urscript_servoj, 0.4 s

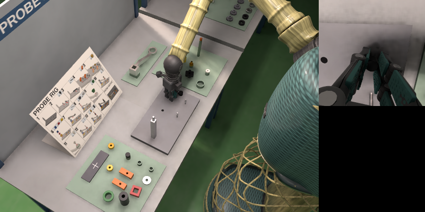R joints 114 34 39 120 91 49 -77, 609 -154 37, 0 -1 -100, -45 -89 1, 18. Torso joints 748. Base. Camera 401 727 1281, 16 -53 -83, -95 -31 1
servoj([1.9868, 0.5998, 0.6855, 2.0879, 1.5857, 0.8636, -1.3507])
rq_move(213)
set_torso([0.748])
set_base([0.000, 0.000, 0.0000])

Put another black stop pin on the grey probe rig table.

servoj([1.9866, 0.5996, 0.6850, 2.0880, 1.5842, 0.8632, -1.3502])
rq_move(181)
set_base([0.000, 0.000, 0.0001])
